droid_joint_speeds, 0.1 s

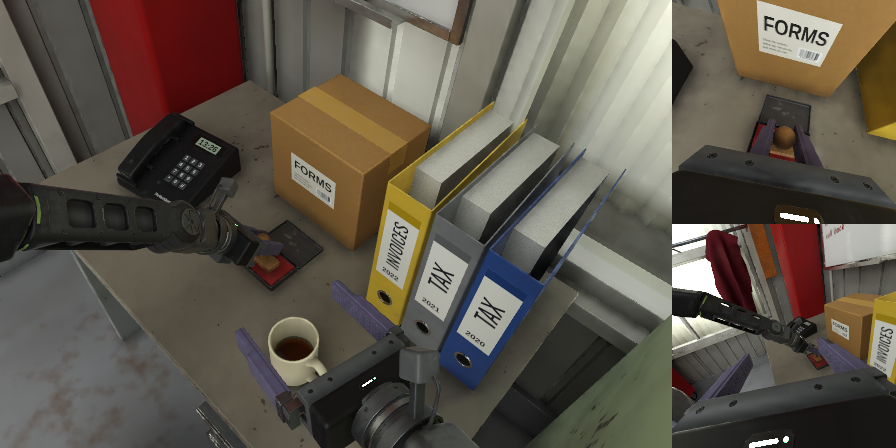R joints 0 -42 -70 137 29 64 60, 286 -361 1012, 80 54 -26, 54 -84 -6, 110. L joints -49 79 -18 71 46 4 135, 599 -299 750, 49 -46 -74, -69 -72 0, 30. Torso joints 503. Camera 11 -371 1486, 65 -6 -75, -3 -100 5

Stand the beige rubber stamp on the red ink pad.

[-0.01, 0.00, -0.01, 0.00, 0.00, 0.00, 0.00, 0.00, -0.07, 0.06, -0.10, -0.06, 0.04, 0.07, 0.07, 0.44, 0.000]
